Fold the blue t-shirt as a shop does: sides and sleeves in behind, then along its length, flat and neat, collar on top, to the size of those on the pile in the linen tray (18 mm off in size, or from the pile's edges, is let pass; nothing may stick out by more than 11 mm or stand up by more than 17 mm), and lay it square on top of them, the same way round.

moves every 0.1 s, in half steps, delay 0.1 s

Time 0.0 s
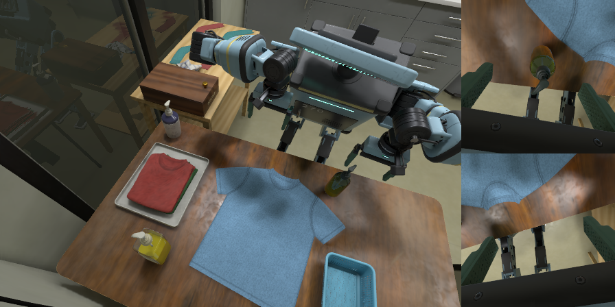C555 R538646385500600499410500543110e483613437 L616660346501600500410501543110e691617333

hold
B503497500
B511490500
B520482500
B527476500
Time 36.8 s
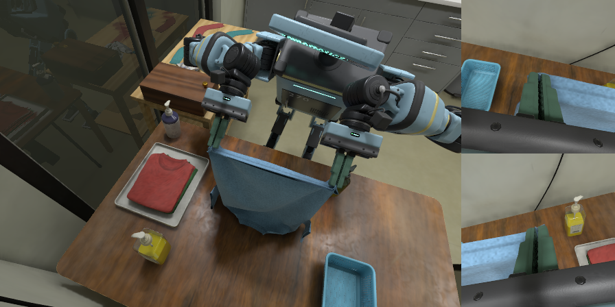C555 R495614334470553421407500536003e476618439 L563615309470553421406500535003e652612350

hold
hold
hold
hold
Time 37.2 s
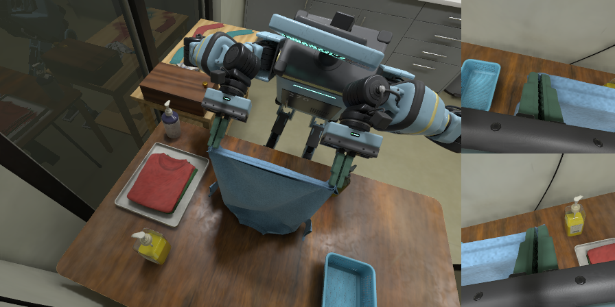C555 R495614334470553421407500536003e476618439 L563615309470553421406500535003e652612350

hold
hold
hold
hold
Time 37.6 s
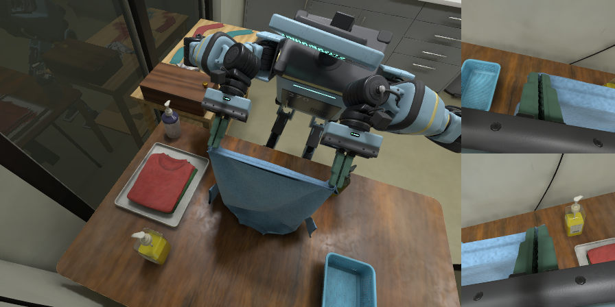C555 R495614334470553421407500536003e476618439 L563615309470553421406500535003e652612350

hold
hold
hold
hold
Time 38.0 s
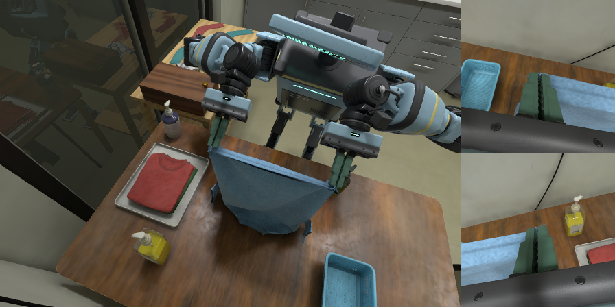C555 R495614334470553421407500536003e476618439 L563615309470553421406500535003e652612350

hold
hold
hold
hold
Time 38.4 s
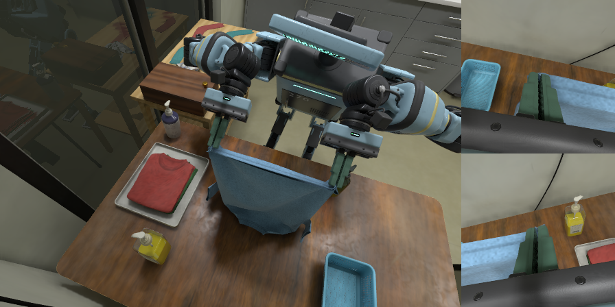C555 R495614334470553421407500536003e476618439 L563615309470553421406500535003e652612350

hold
hold
hold
hold
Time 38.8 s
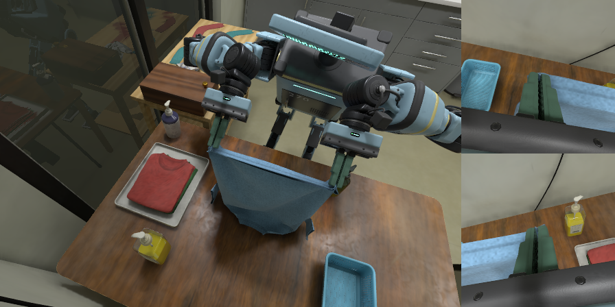C555 R495614334470553421407500536003e476618439 L563615309470553421406500535003e652612350

hold
hold
hold
hold
hold
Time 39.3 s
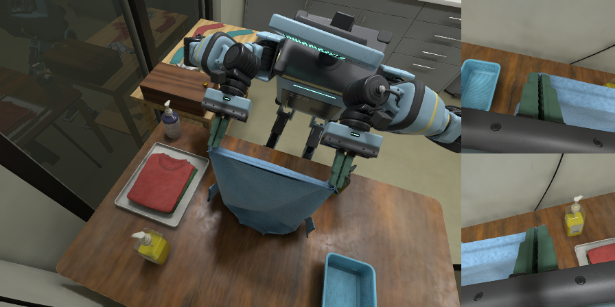C555 R495614334470553421407500536003e476618439 L563615309470553421406500535003e652612350

hold
hold
hold
hold
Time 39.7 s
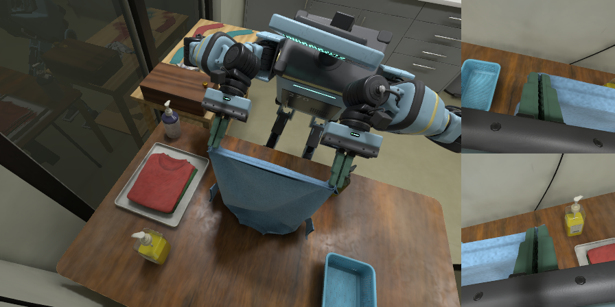C555 R495614334470553421407500536003e476618439 L563615309470553421406500535003e652612350

hold
hold
hold
hold
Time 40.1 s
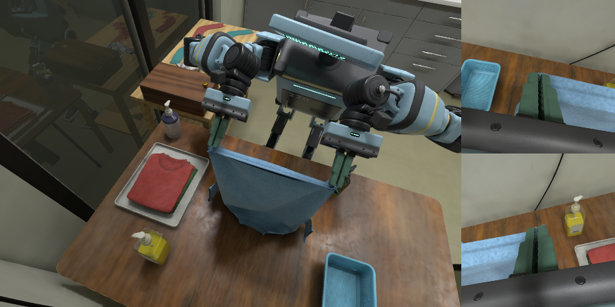C555 R495614334470553421407500536003e476618439 L563615309470553421406500535003e652612350

hold
hold
hold
hold
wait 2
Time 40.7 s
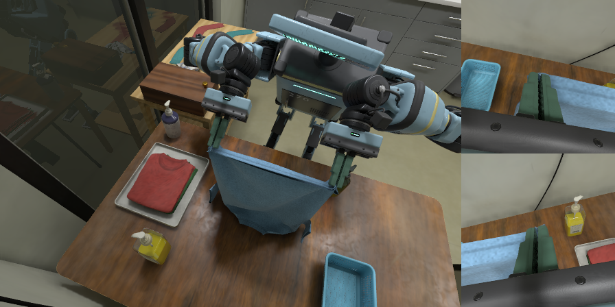C555 R495614334470553421407500536003e476618439 L563615309470553421406500535003e652612350

hold
hold
hold
hold
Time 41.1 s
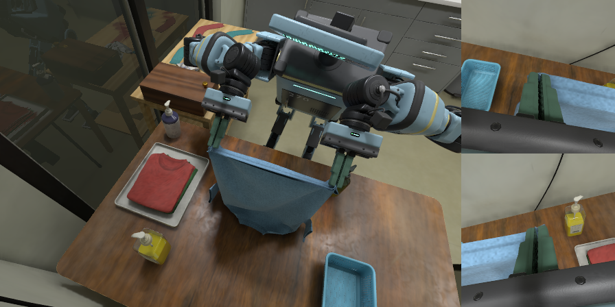C555 R495614334470553421407500536003e476618439 L563615309470553421406500535003e652612350

hold
hold
hold
hold
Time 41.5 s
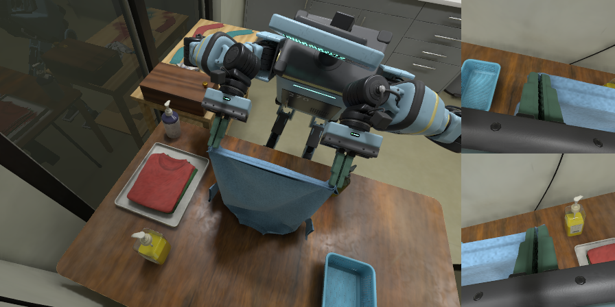C555 R495614334470553421407500536003e476618439 L563615309470553421406500535003e652612350

hold
hold
hold
R500498500 L500498500
R501486502 L501486502
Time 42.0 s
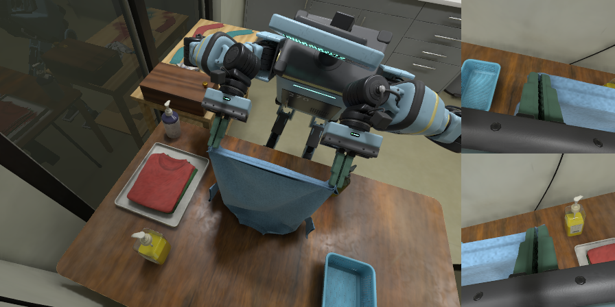C555 R495614334470553421407500536003e476618439 L563615309470553421406500535003e652612350

R504472502 L504472502
R505462504 L506462505
R505458506 L506458508
R508456511 L508456511
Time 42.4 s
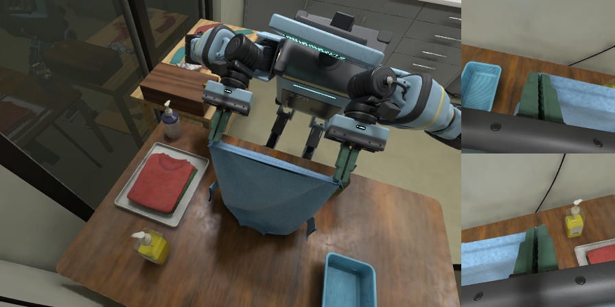C555 R496608335470553421407500535003e478615439 L564609309470553421406500535003e651609351

R509458516 L511456514
R510458520 L511460519
R512462523 L512464523e507478512
R513468525502500499500 L515468526502500499500e508476514
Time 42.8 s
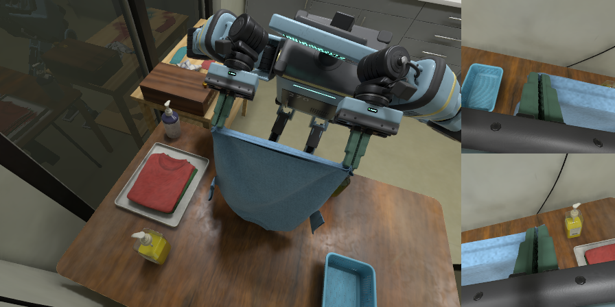C555 R498598339470553421407500536003e480610439 L566600313470553421406500535003e651605354

R514474529504500499500 L515474531503500498500
R517480533506500498500 L517480533506500498500
R517484533 L517484533
R514488532504500499500 L515488531504500499500
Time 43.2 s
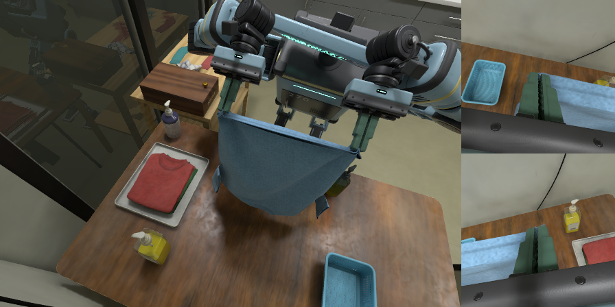C555 R502593345471556422407500536003e481606441 L569594320470556422407500536003e653601356

R511492529504500499500 L513492525
R506496515 L508496514
L504500505502498499500
hold
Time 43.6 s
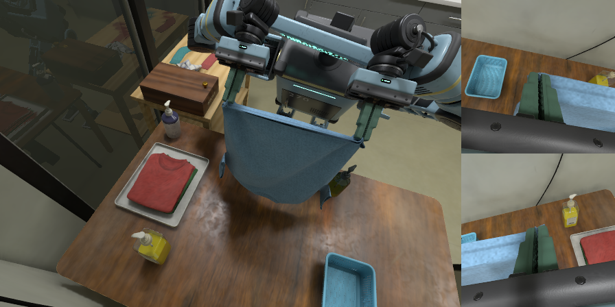C555 R504592350471557423407500536003e481605443 L572593324471557423407500536003e654599357

hold
hold
hold
hold
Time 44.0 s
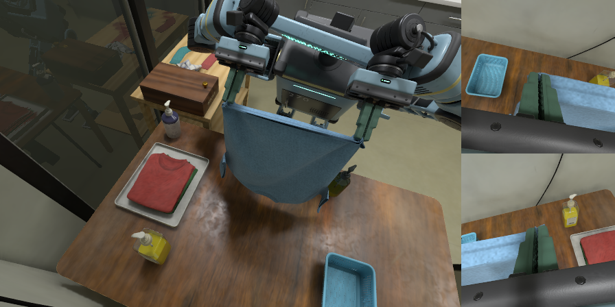C555 R504592350471557423407500536003e481605443 L572593324471558423406500535003e654599357

hold
hold
hold
hold
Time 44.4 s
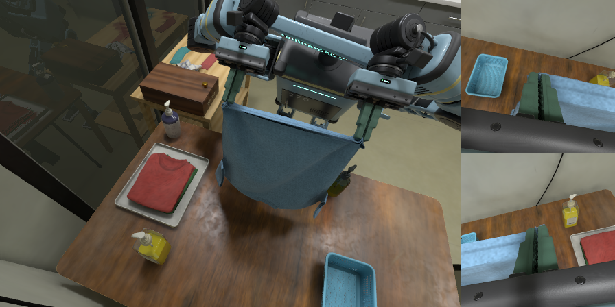C555 R504592350471557423407500536003e481605443 L572593324471558423406500535003e654599357

hold
hold
hold
hold
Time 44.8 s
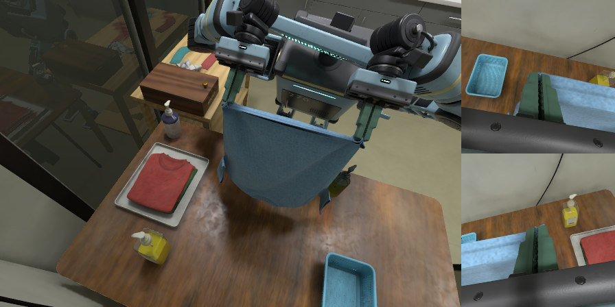C555 R504592350471557423407500536003e481605443 L572593324471558423406500535003e654599357

hold
hold
hold
hold
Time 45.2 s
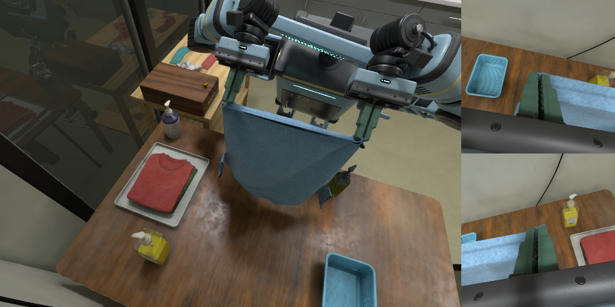C555 R504592350471557423407500536003e481605443 L572593324471558423406500535003e654599357

hold
hold
hold
hold
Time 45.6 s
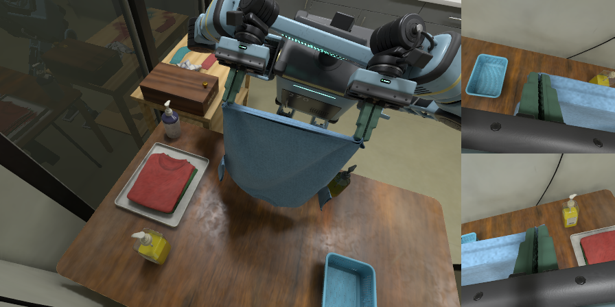C555 R504592350471557423407500536003e481605443 L572593324471558423406500535003e654599357

hold
hold
hold
hold
